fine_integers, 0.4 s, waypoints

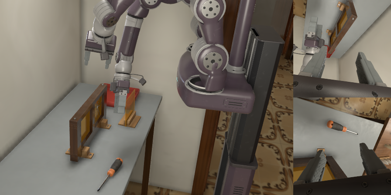R 374 5 233, -3 49 -87, -34 82 47, 71. L 438 143 490, 22 -43 -87, 97 20 15, 61. Base. Camera 168 1268 928, 7 -90 -44, -99 -11 8
37392,494,23287,-5186,29383,7744,7090,43759,14334,49037,17175,20312,-2688,6069,0,0,0

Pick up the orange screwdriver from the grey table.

38472,8043,16303,-14894,25982,5571,6690,43877,14634,49015,18281,19184,-2255,6069,-3,-2,1
